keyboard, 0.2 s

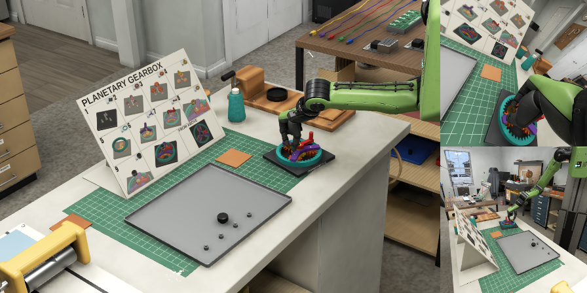R 140 980 1615, 0 100 -1, -49 0 87, 7, tips 15 31 124, 15 62 125, 7 45 63, -10 42 56. Base. Camera 1060, -3 52 86, 100 6 0

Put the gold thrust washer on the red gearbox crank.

> d14 r1 w24 e7 x7
